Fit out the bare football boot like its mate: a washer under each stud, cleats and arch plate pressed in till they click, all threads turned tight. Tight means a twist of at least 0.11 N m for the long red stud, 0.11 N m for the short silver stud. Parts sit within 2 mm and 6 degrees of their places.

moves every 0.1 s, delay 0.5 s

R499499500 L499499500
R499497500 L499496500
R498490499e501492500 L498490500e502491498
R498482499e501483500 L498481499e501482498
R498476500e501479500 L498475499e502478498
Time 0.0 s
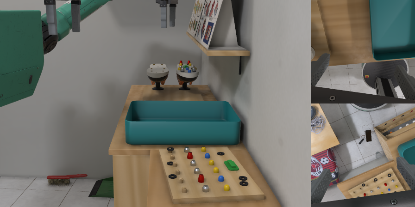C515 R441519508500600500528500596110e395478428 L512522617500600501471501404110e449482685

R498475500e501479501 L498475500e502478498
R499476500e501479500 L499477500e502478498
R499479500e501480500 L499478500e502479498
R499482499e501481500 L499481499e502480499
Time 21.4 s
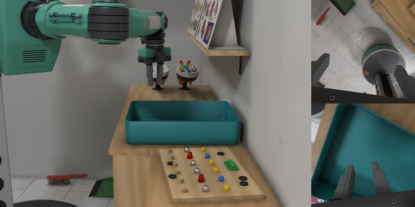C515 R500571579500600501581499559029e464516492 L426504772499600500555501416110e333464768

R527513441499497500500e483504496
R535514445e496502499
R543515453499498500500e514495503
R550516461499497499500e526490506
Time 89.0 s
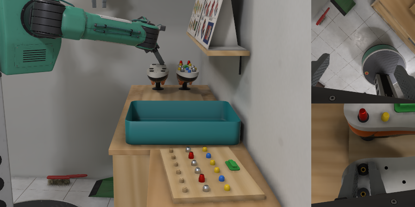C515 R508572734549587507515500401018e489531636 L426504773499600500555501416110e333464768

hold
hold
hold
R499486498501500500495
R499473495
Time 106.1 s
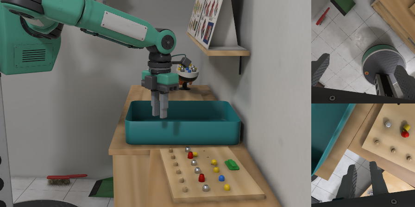C515 R507582515499600501567501426023e427496479 L426504772499600500555501416110e333464768

R537510452500499500500
R533514458
R526518468499499499500
R516520483
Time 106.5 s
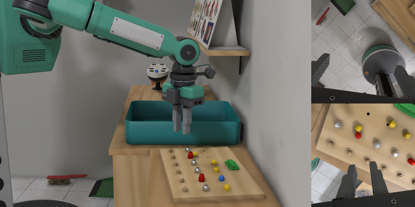C515 R524586492500600501568501426023e438501481 L426504772499600500555501416110e333464768

R506519495
R500511501
R499503502
hold
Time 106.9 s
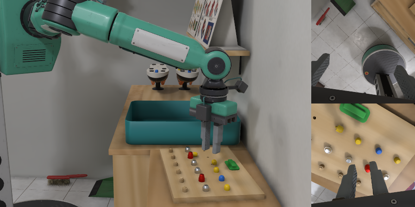C515 R539592472499600502568502427023e454508486 L426504772499600500555501416110e333464768

hold
hold
hold
R499498501
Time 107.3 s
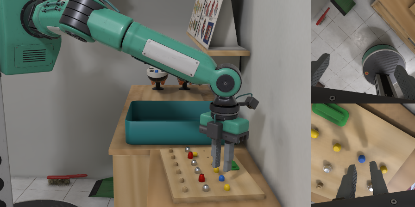C515 R542599468500600501569501427023e457509488 L426504772499600500555501416110e333464768

R499498502
R499498502
hold
hold
R499504501
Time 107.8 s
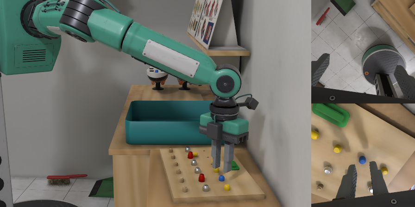C515 R542599469500600501569501427023e457509488 L426504772499600500555501416110e333464768

R500511502
R500514502
R499514500
R498508500
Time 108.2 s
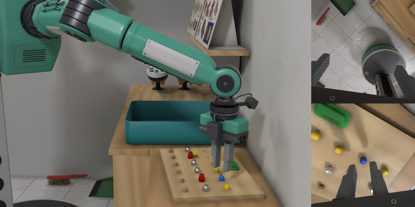C515 R542599469500600501569501427023e457509488 L426504772499600500555501416110e333464768

hold
hold
hold
hold
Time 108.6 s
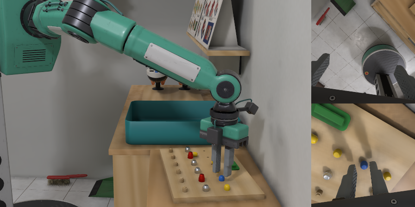C515 R543603470500600501569501427023e459510489 L426504772499600500555501416110e333464768

R499499500500500500477
hold
hold
hold
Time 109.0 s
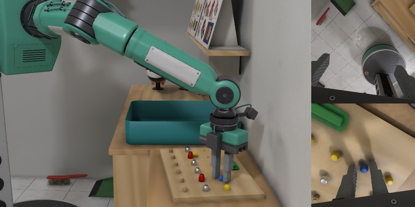C515 R543606470500600501569501427023e460511490 L426504772499600500555501416110e333464768

hold
hold
hold
hold
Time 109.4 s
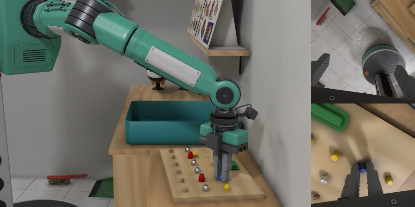C515 R543606470500600501569501427012e460511490 L426504772499600500555501416110e333464768

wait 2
R498484500
R497470503
R488464515
R479464528e466489485
R471469540e464486486
R466476548e466484489
R463482552e467487491
R462485553
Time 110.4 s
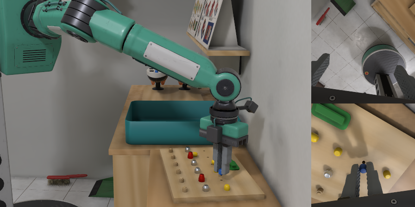C515 R542598471500600501569501427012e454507487 L426504772499600500555501416110e333464768

R462485554
R463486554
R465486555e485494498
R467487557501500500500e492500499
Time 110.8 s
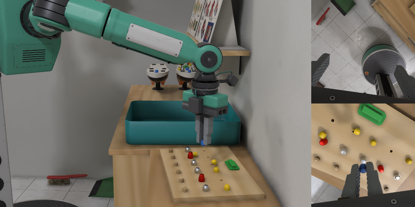C515 R531586486501600500569500427012e441502482 L426504772499600500555501416110e333464768

R470488559
R474488561
R478489562e521506503
R482490564e532513505
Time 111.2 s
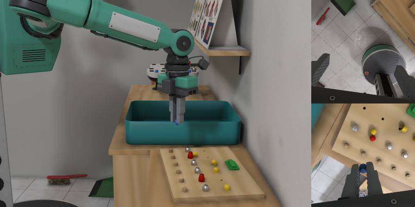C515 R512579512500600500569500427012e428496480 L426504772499600500555501416110e334464768

R486491565e543517509
R490491565e553520515
R494492565e560525521
R498493565
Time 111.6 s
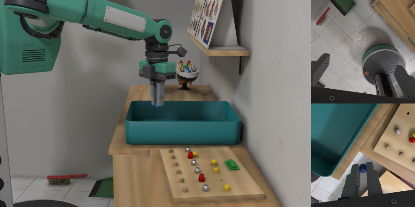C515 R500574538501600500569499427012e431496480 L426504772499600500555501416110e334464768

R501494565
R502494566
R503494565
R504493565501500500500e555523559
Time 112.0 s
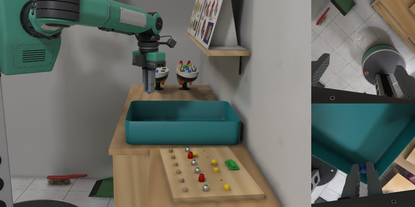C515 R495570563500600500569500428012e447502484 L426504772499600500555501416110e334464768

R504493565e549516565
R504494565
R504494564500500500500
R504494564
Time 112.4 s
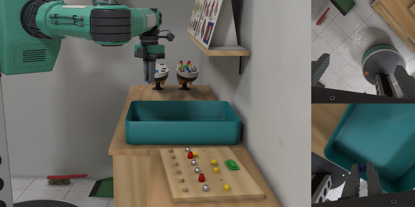C515 R495567596500600500569500428012e482519507 L426504772499600500555501416110e333464768

R504494564
R503494564
R503493564e512494567
R504493564e508483564
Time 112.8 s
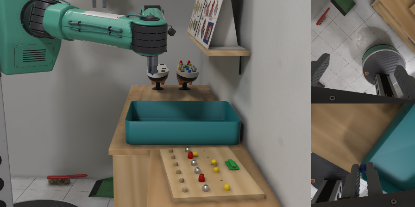C515 R498564624500600500569500428012e502525536 L426504772499600500555501416110e333464768

R505494564e504483561
R505496562
R505502555
R504508544
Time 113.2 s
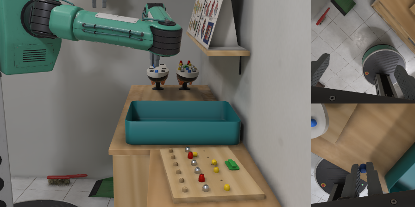C515 R499562654499600499569500428012e509526567 L426504772499600500555501416110e333464768

R503516524
R502519507
R501512499
hold
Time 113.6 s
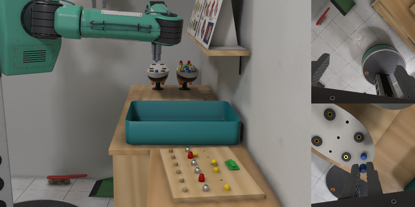C515 R501560682499600499569500428012e509521593 L426504773499600500555501416110e333464768

R500500498
hold
hold
hold
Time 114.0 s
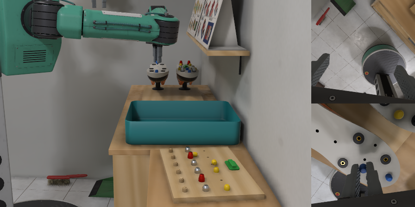C515 R502566692500600500569500428012e508524599 L426504773499600500555501416110e333464768

R500500497
R500500497
hold
R500499498
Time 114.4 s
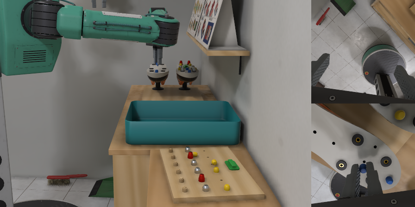C515 R502567692500600500569500428012e508524599 L426504773499600500555501416110e333464768

hold
hold
R499506499
R499511499
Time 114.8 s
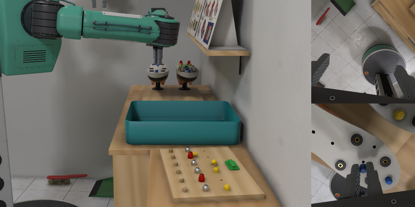C515 R502567691500600500569500428012e508524599 L426504773499600500555501416110e333464768

R500511498
R500508498500500500500
R499509499
R499511499
R500513499
R500516498
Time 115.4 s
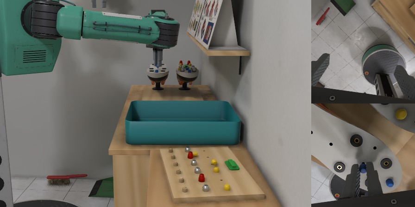C515 R502570691500600500569500428012e508525598 L426504773499600500555501416110e333464768

hold
R499513498
R499506498
R500499498
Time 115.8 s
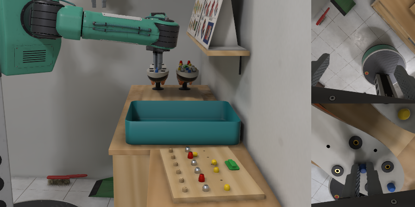C515 R502572691500600500569500428012e508527598 L425504772499600500555501416110e333464768

R500498498
hold
hold
hold
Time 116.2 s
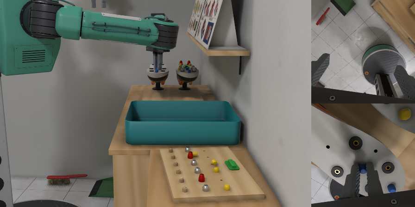C515 R502573691500600500569500428013e508527598 L425504772499600500555501416110e333464768

R499498499500500500510
hold
hold
R500499498
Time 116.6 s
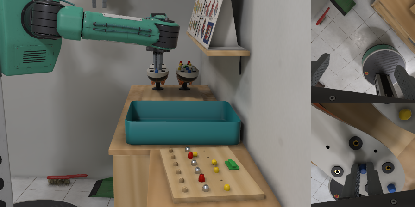C515 R502573691499600500569500428013e508527598 L426504773499600500555501416110e333464768

hold
hold
hold
R499485499
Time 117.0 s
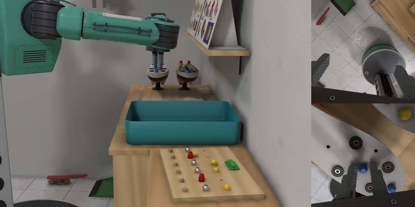C515 R502572691499600500569500428023e508527598 L426504773499600500555501416110e333464768

R499472495
R496470478500501500500
R492476459500503500500
R490487445500503500500
R488497437500503500500
R487504434500504501500
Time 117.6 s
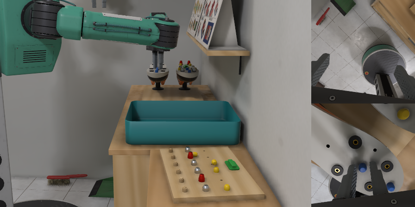C515 R502568691499600500569500428023e508524598 L426504773499600500555501416110e333464768

R487507434500504501500
R487508435499504501500
R487507435499504500500
R487508435500503500500
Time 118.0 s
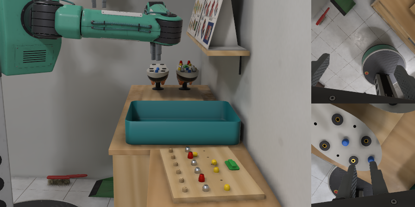C515 R499560672500600500566500425023e510522577 L426504772499600500555501416110e333464768

R486508434500503501500
R486508433499504501500e467492431
R487507435499504500500e461488433
R487507435500504500500e452484433
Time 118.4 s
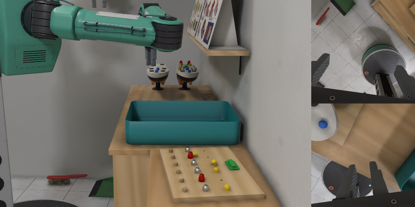C515 R494563647500600500562500422023e508524556 L426504772499600500555501416110e333464768

R487508435500504500500
R487507436499503500500
R487507436499503500500
R490507436500504500500e425473457
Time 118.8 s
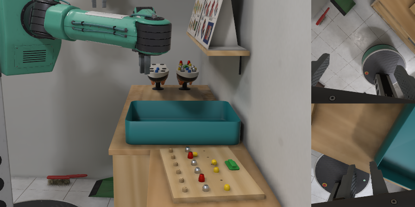C515 R488567615500600501557500418023e492520518 L426504772499600500555501416110e333463768

R494508435500504500500e422473465
R501509435500504500500e428475477
R509510436499504500500e441478486
R519512440499504500500e462487494
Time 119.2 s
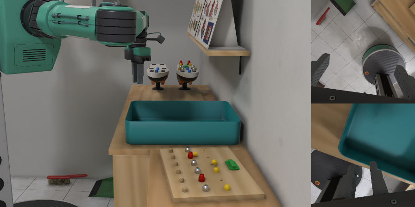C515 R483571587500600501553501415023e463509492 L426504772499600500555501416110e333464768

R529513445499503500500e482493498
R541514452500503500500e501500500
R549514461500504500500e518507502
R555513469499504500500e532510505
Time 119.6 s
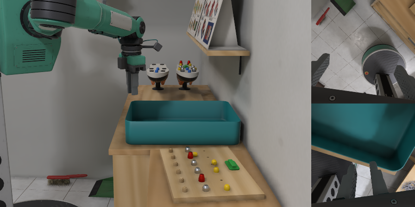C515 R482575558500600501547501412023e431498480 L426504772499600500555501416110e333464768

R558513475499504499500e538514507
R559513478500504499500e541516510
R559514480500503499500e543515513
R551518484499503499500e541517514
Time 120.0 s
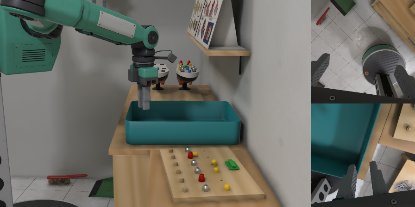C515 R498581535500600502542502409023e430498479 L426504772499600500555501416110e334464768

R540521488499504499500
R523522494500503499500
R508520499
R501511502500501499500
